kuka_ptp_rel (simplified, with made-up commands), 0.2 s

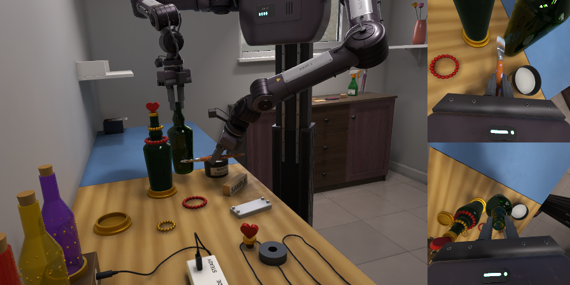R joints 96 74 -115 129 -75 -11 68, 329 -290 266, -1 0 -100, -96 27 1, 26. L joints 48 15 -100 83 -28 -16 -113, 339 -155 95, 1 -60 -80, -94 -28 20, 10. Torso joints 930. Base. Camera 1203 327 429, -84 -47 -27, -47 88 -6

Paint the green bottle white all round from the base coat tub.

R: PTP_REL {A1 -0.01, A2 0.00, A3 0.00, A4 -0.07, A5 0.02, A6 0.02, A7 -0.07}
R: GRIP(0.0)
L: PTP_REL {A1 1.32, A2 0.98, A3 1.01, A4 3.03, A5 -1.96, A6 -1.15, A7 1.83}
L: GRIP(0.0)
